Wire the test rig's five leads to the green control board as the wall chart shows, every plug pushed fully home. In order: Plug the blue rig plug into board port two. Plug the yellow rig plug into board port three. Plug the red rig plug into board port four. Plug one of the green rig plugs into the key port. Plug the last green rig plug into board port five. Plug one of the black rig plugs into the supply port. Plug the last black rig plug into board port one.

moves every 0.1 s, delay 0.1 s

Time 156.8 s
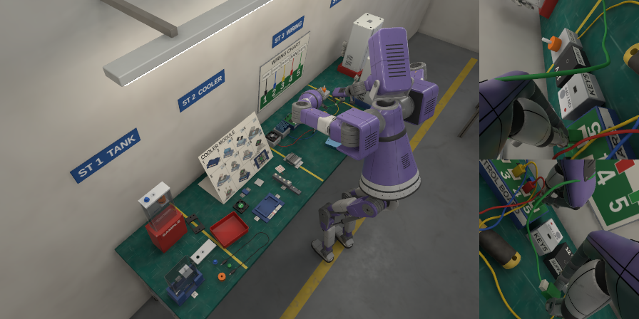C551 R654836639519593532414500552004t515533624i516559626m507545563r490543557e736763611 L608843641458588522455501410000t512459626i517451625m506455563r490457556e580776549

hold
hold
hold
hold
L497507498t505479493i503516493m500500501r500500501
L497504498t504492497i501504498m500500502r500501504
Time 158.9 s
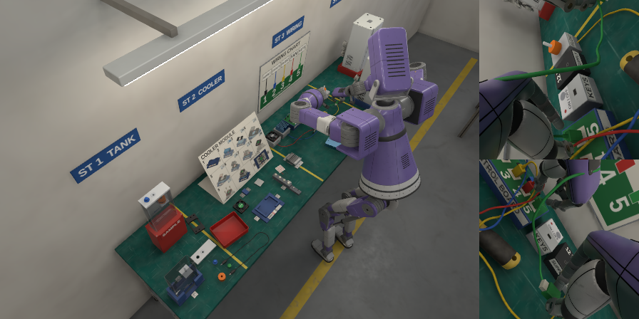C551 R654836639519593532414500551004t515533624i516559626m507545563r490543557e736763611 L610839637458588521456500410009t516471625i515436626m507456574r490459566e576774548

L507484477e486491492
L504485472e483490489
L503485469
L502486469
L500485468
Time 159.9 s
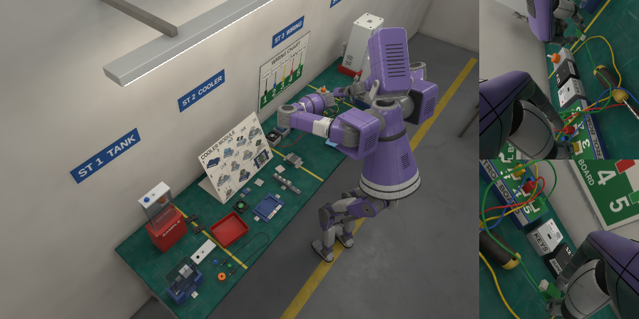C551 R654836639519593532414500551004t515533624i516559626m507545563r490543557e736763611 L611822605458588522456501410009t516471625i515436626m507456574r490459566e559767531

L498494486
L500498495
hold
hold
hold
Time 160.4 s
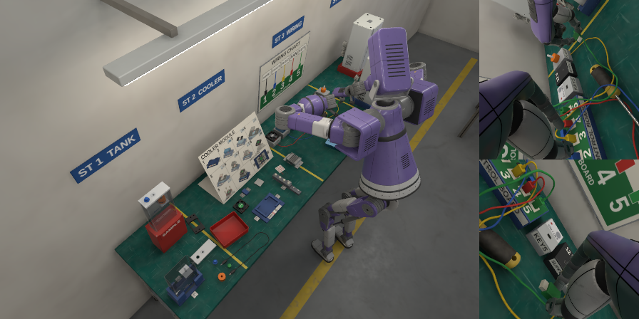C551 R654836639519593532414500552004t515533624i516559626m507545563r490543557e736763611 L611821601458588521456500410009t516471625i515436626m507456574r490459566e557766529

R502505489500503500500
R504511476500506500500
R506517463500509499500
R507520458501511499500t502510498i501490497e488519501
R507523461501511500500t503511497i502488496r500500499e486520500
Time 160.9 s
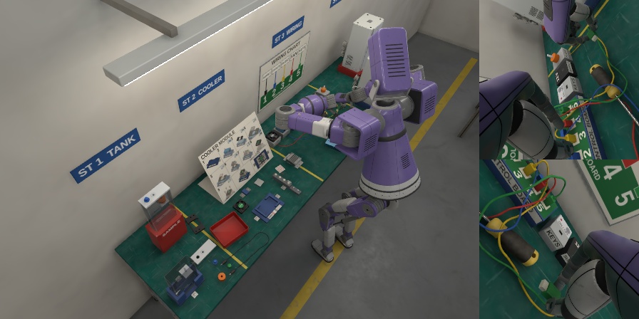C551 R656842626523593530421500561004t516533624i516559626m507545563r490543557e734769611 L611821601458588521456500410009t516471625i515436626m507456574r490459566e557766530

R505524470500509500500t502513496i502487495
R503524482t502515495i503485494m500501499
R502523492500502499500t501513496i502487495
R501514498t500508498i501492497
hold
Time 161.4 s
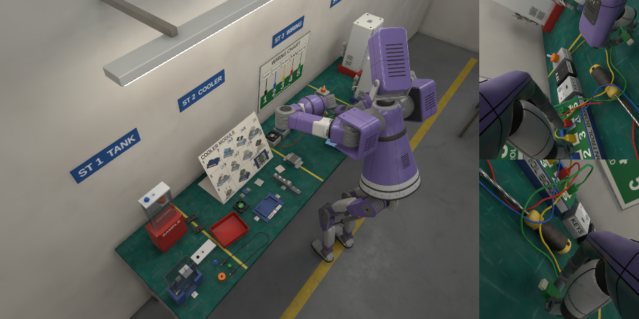C551 R658853617526593528427500568004t517533624i516559625m507545563r490543556e730777610 L611821601458588521456500410009t516471625i515436626m507456574r490459566e557766530

Rm500499501
Ri501492498r500500501
R500501501
R499507501
R499513500
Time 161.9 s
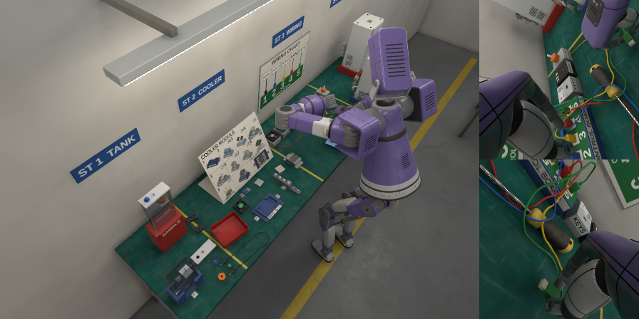C551 R658854617526593528427500568004t517533624i516559626m507544564r490543557e729778610 L611821601458588521456500410009t516471625i515436626m507456574r490459566e557766530

R500514500
R500511500
R500506500
hold
R500501500i501490497
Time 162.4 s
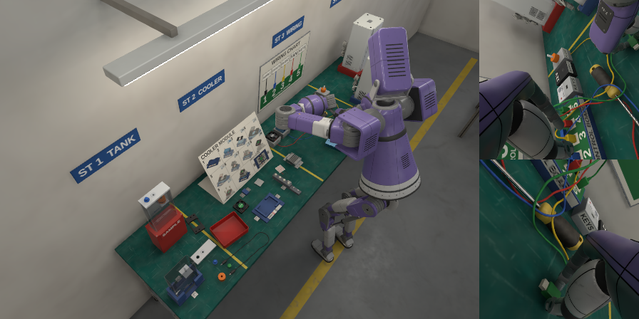C551 R658858617526593528427500568004t516533624i516559626m507544564r490543557e728780610 L611821601458588521456500410009t516471625i515436626m507456574r490459566e557766530

Rt500510497i502489496
Rt500511497i502488496m500501499r500500499
Rt501510497i502489496
Rt500509498i501490497
R501501501497500503500t500507498i501492497
R501501501494500505500i501493498m500499501r500500501
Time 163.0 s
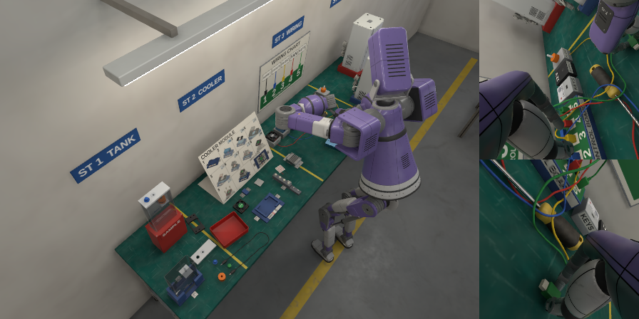C551 R658859617525593528427500568004t516533625i516559625m507545563r490543556e729780609 L611821601458588521456500410009t516471625i515436626m507456574r490459566e557766529

R502500502492500507500t501506498i501494498m500499502
R502500502491500508500t501505499r500499502
R502500502491500509500i501495499m499500503r500499502e516488498
R502500502490500510500t500505499r500499502
R502501502489500510500i500496499m500500503r500500502
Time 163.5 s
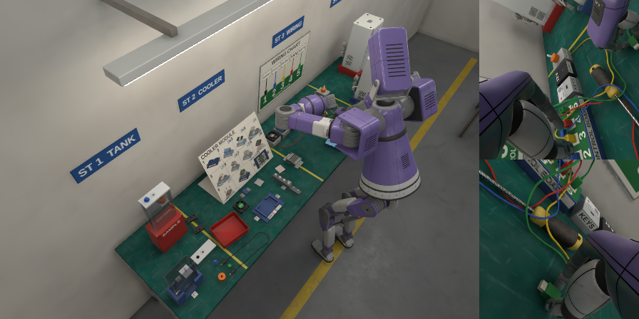C551 R658858618512598514427500568005t515532625i516559626m506544565r490542558e737774608 L611821601458588521456500410009t516471625i515436626m507456574r490459566e557766530

R502501502488500510500t500505499r500500502
R502501502488500510500
R502502502488500511500
R503502502488500512500m500499501
R503502502488500511500
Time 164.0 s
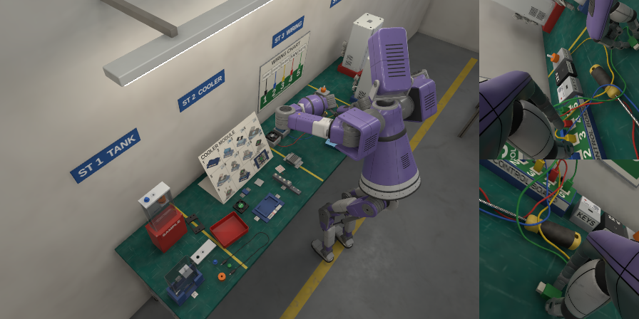C551 R658859618493600493426500568005t515532625i516559626m507544568r490542560e744770605 L611821601458588521456500410009t516471625i515436626m507456574r490459566e557766530

R503502502488500511500t501504499r500499501
R502502502488500511500
R502503502487500511500
R501503502488500511500
R501504502489500511500
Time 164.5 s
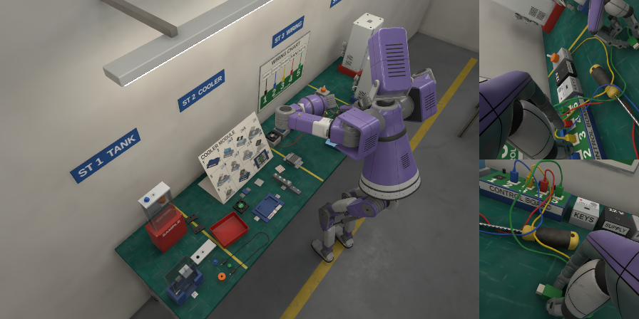C551 R659859618474592471426501568004t515533624i516560626m507543568r490541561e746767605 L611821601458588521456500410009t516471625i515436626m507456574r490459566e557766530

R501504501489500511500
R501504501489500510500
R501504501489500509500
R501504501490500509500
R501504501491500508500
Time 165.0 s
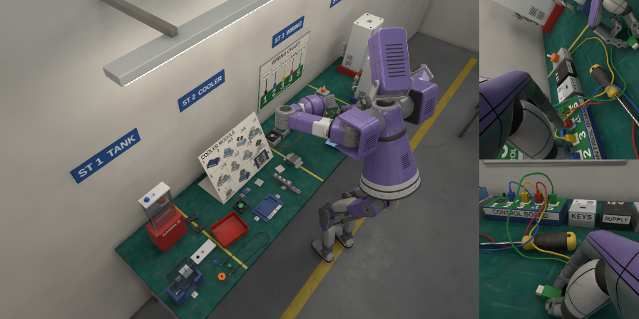C551 R659859619458579455427500568004t516532625i516560626m507543568r490541561e740765609 L611821601458588521456500410009t516471625i515436626m507456574r490459566e557766530

R501503501492500507500e494509501
R500503500493500506500
R500503499496500504500
R500502499
hold
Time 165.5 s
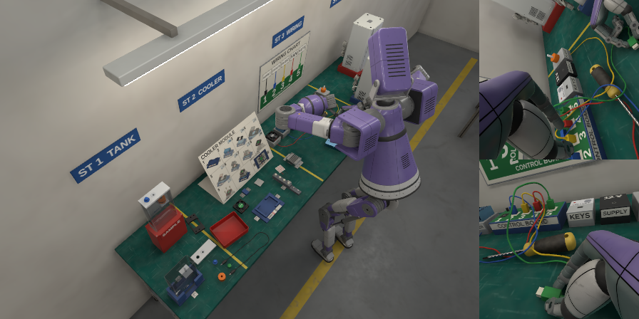C551 R659859619450568447427500568004t516532625i516560626m507543568r490541561e738768609 L611821601458588521456500410009t516471625i515436626m507456574r490459566e557766530

hold
Rt500509498i501492498
Rt500515495i502486495m500501499r500501499
Rt501518494i503483494m500501498r500501498
Ri503483493m500500497r500501497
Rt501517494i503482493m500500497
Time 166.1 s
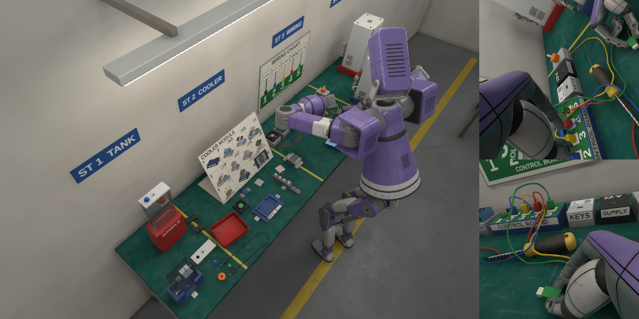C551 R659859619450568447427500568003t516534624i516559626m507544567r490542560e738768609 L611821601458588521456500410009t516471625i515436626m507456574r490459566e557766530

Rm500500497r500501497
hold
hold
R500492499
R500482499t500517494m500501499e512490496
R500473501t500515496i503485495e516486494 L500500500
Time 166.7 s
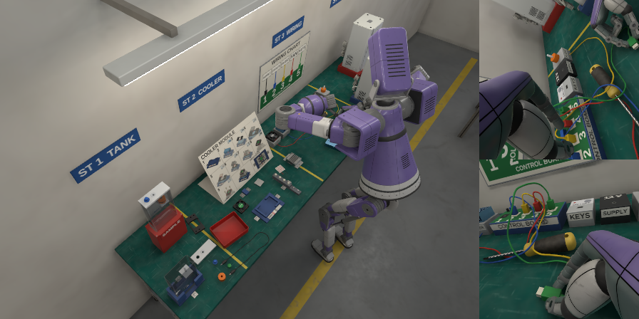C551 R659857619450568447427500568003t516534624i516559625m507544564r490543556e741766609 L611821601458588521456500410009t516471625i515436626m507456574r490459566e557766530

R500473500t500516495i503484494e515486494
R499482500t501518494i503483493e508491497
Re503497499
Rt502515495i502485495
R500500500t502509497i502490497r500501499
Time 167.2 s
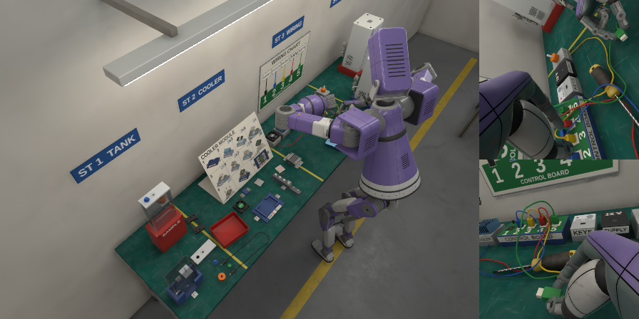C551 R659848619450569447427500568003t515534624i516559625m507545563r490543556e745762607 L611821601458588521456500410009t516471625i515436626m507456574r490459566e557766530

R500499500500499500500t501508498i501492498
R497494497506496501500
R492489494513492501500r500499501
R489484492520488501500
R487481492525485501500
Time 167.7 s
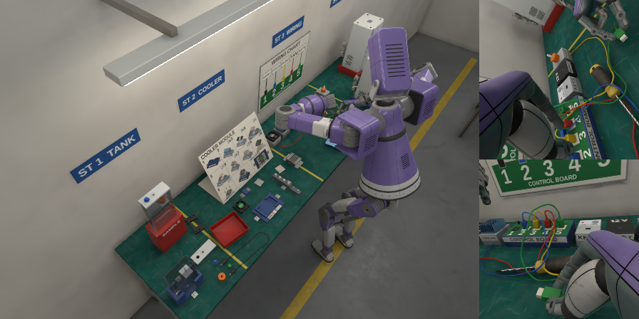C551 R657845617454574452422491561004t515533625i516560626m507545563r490543556e746760606 L611821601458588521456500410009t516471625i515436626m507456574r490459566e557766530

R486482494526484501500
R485482497527484502500
R484484500527484502500
R484485502527484502500
R484487505526484501500
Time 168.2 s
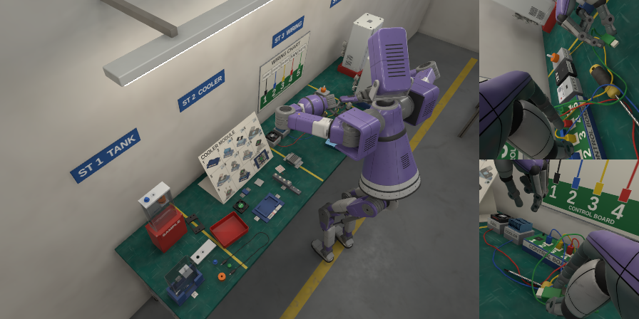C551 R651838616461589477410469531004t515533625i516560626m507545563r490543556e748758606 L611821601458588521456500410009t516471625i515436626m507456574r490459566e557766530

R484489508526484501500t501510497i501490497
R483490511526484502500t501509497i501491497m499500501
R483492514527484502500
R483494517527484501500
R481495521527484501500
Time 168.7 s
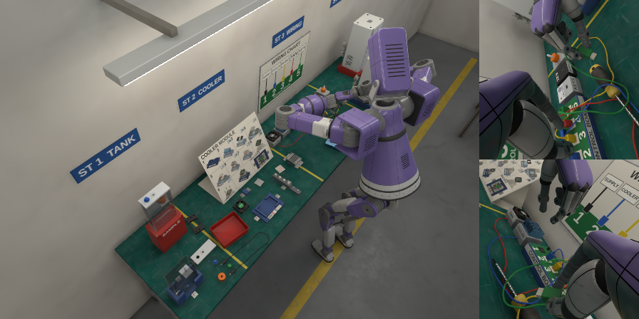C551 R641832623460591513409463482004t515533624i516559626m506545564r490543556e742757610 L611821601458588521456500410009t516471625i515436626m507456574r490459566e557766530

R481496524527484501500t502510497i502490497m500500499
R482498527527484502500t502512497i502488496
R482500530526484502500t502514496i502486495r500501499
R482502533526485501500t501515495i502485494
R480503536526485501500t502517495i503483494
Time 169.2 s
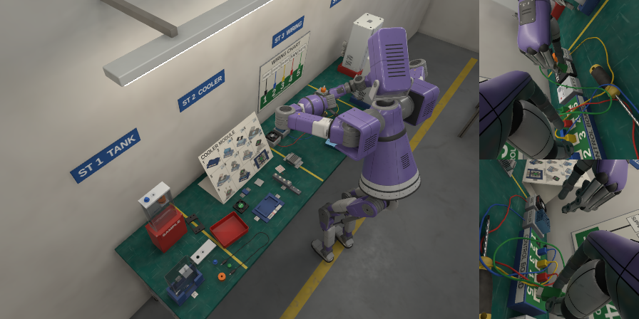C551 R631830638450576541421479443004t516533624i516559626m506545563r490543556e733762613 L611821601458588521456500410009t516471625i515436626m507456574r490459566e557766530

R481507535524486501500t502518494
R486515525516491501500i503483494
R491523515508496501500
R494526508
R495524505501500500500t501512496i502487495
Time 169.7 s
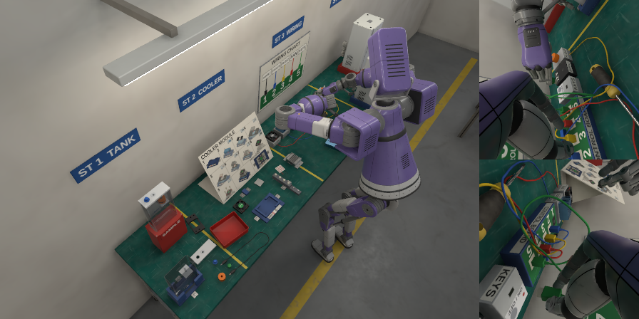C551 R623837652441562552432497426003t516534624i516559626m506545563r490544556e723773614 L611821601458588521456500410009t516471625i515436626m507456574r490459566e557766530

R497514502t501510497i502489496
R499505501t501508498i501492498
Ri501492498
Rr500499501
Ri501491497m500500501
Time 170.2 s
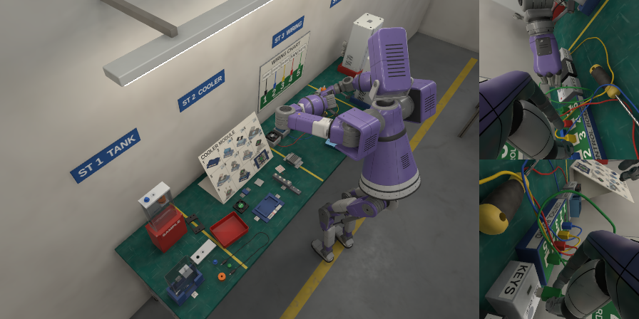C551 R622842653441561552432498426004t516533625i516560626m506545563r490544556e721775614 L611821601458588521456500410009t516471625i515436626m507456574r490459566e557766530

hold
R500501500
R501505499502497501500
R502509499503495501500
R502507499502496501500
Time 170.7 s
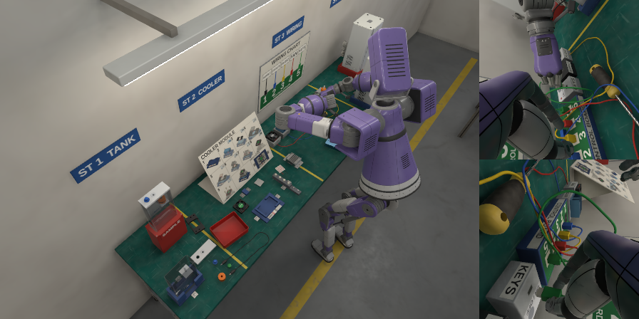C551 R622842653440561552433498425004t516533625i516559626m506545563r490543556e721776614 L611821601458588521456500410009t516471625i515436626m507456574r490459566e557766530

R500502500
hold
hold
R500501500501500499500
R501501499
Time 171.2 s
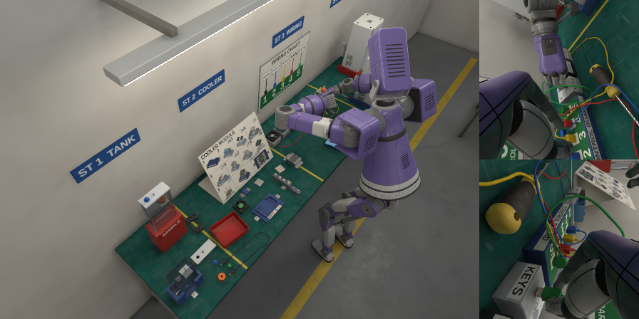C551 R623844652438559551436499423004t516533625i516559626m506545563r490543556e720778613 L611821601458588521456500410009t516471625i515436626m507456574r490459566e557766530

R501502499501500499500
R500503500
R500503500500502500500
R500503500499503499500
R499502500496503495500t501510497
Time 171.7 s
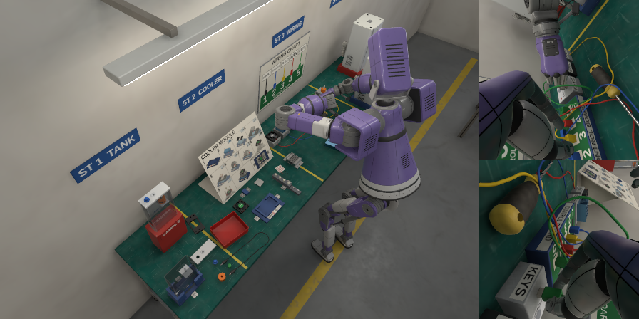C551 R623845652440560553434500424004t515533625i516560626m506545563r490543556e720778613 L611821601458588521456500410009t516471625i515436626m507456574r490459566e557766530

R498500501492502491500t502511496i502489496
R498500501490501489500t502513496i502487496m500500499
R499500502489501488500t503511497i502489496r500501499
R499500502489501488500t503509498i502491497
R499500502490501488500t503510497i502489496
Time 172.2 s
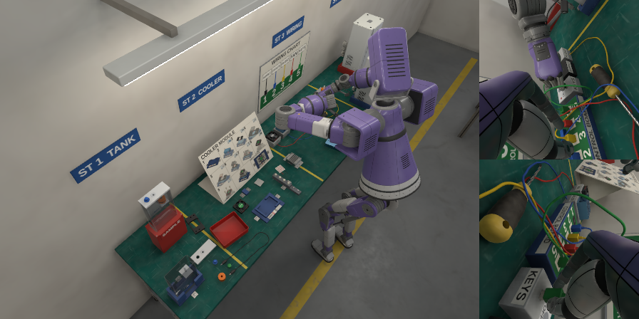C551 R623846652452575544433500426004t515534624i516560626m506545563r490543556e714770617 L611821601458588521456500410009t516471625i515436626m507456574r490459566e557766530

R498499502490501488500t502513496i502487496
R498499502489501488500t501511497i501489497
R498500502489501489500t501509498i501491498
R499500502490501489500t502508498i501492498
R499500501494501493500t501509498i502490497
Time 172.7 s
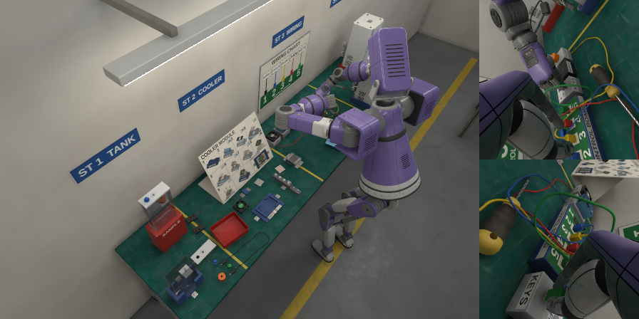C551 R622846652470591528432500427003t515534624i516559626m506545562r490544556e700764619 L611821601458588521456500410009t516471625i515436626m507456574r490459566e557766530

Rt500508498
Rm500500501r500499501 L500500500
Rt501511497i502488496
Rt502514496i502486495
R500500500t502516495i502484494
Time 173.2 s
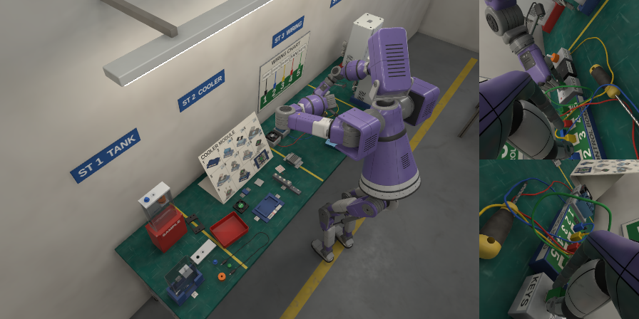C551 R622846652473593526431500428004t514533625i516559626m506545563r490543556e698763619 L611821601458588521456500410009t516471625i515436626m507456574r490459566e557766530

R500499500t502517494i502482493r500501499
R500498500t502516495i502484494m500500499
R500498500t502510497i502490497
R500497500t501509497
R500497501m500500501r500499501
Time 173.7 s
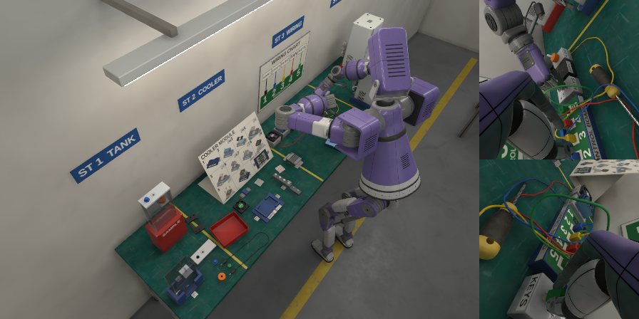C551 R622845652473593526431500427004t515533625i516559626m506545562r490544555e698763620 L611821601458588521456500410009t516471625i515436626m507456574r490459566e557766530

Ri501490497
hold
hold
R499501499498500501500
R499501500496500502500
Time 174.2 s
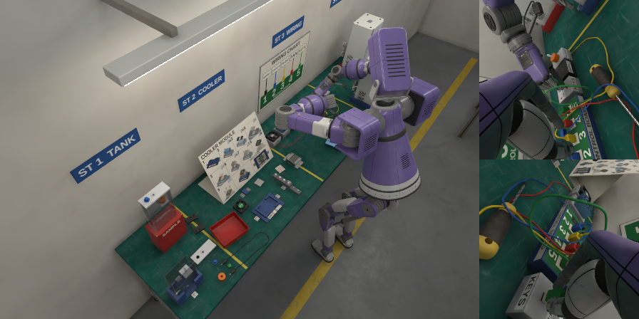C551 R622845653472593525431499428004t515533624i516559626m506545563r490543556e698763619 L611821601458588521456500410009t516471625i515436626m507456574r490459566e557766530

R500502500496500502500
R500503500
R500504500
R500503500
hold
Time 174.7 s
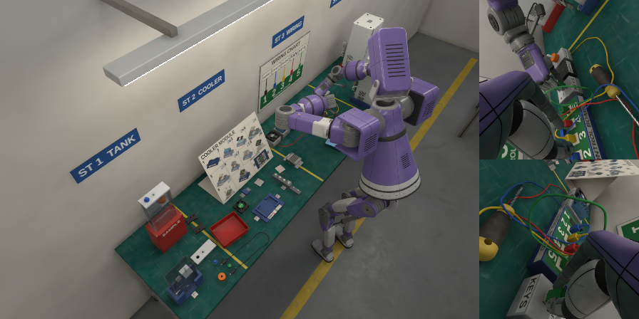C551 R622846652471593522431495428004t514533624i516559626m506545563r490543556e697765619 L611821601458588521456500410009t516471625i515436626m507456574r490459566e557766530

R500502500t502510498i502489497
Rt502512497i502487496
Rt502514496i502486495
R500502500500501499500t502517495i503483494m500500499
R499503501498502498500t502518494i503482493r500501499
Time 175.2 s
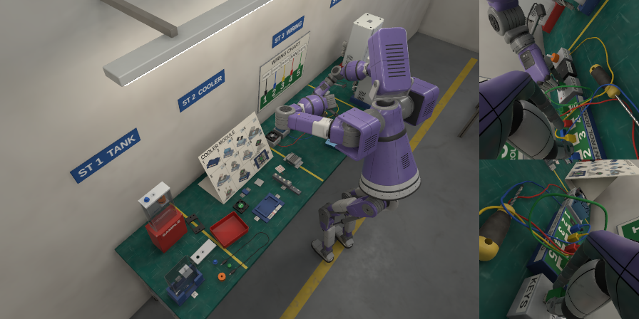C551 R622846652471593522431496428003t514533625i516559626m506545563r490543556e697765619 L611821601458588521456500410009t516471625i515436626m507456574r490459566e557766530

R499503501496504498500t502519494i503481493
R499504501497505498500
R500505500498506499500
R500505500499506500500
R501505501500507500500
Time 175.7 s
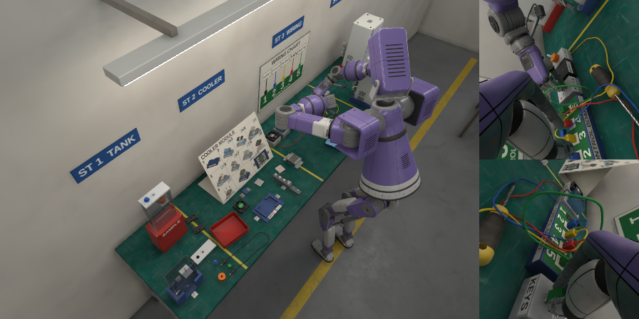C551 R622846653474594521425494435003t513534624i516559626m506545562r490544555e697765619 L611821601458588521456500410009t516471625i515436626m507456574r490459566e557766530

R500506501500506500500
R500506500500505500500
R501506500500500500500
R502506501500495500500
R501506501500493499500
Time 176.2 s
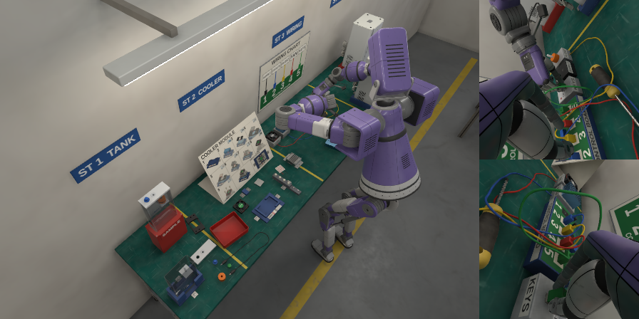C551 R622847653474594522423494437003t512534624i516559626m506545562r490544555e698765619 L611821601458588521456500410009t516471625i515436626m507456574r490459566e557766530

R501506501500494499500
hold
hold
hold
R502507499502501504500t506527489i505473488m500500501r500499501
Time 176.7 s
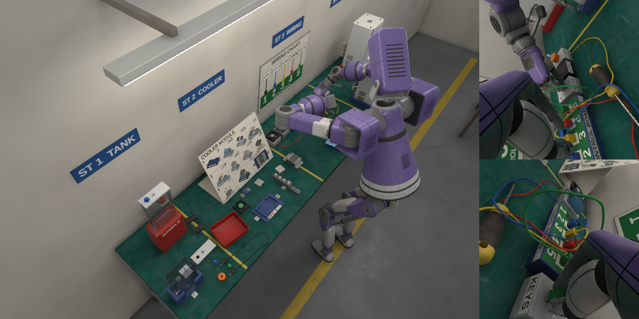C551 R622847653474594521426494433003t512534624i516559626m506545562r490544555e696766619 L611821601458588521456500410009t516471625i515436626m507456574r490459566e557766530

R503508499504502508500t507532486i507468484
R504509499503503506500t507533485i507467483
R502509500
R501510501500502501500m500500499r500501499
R501511502499502500500
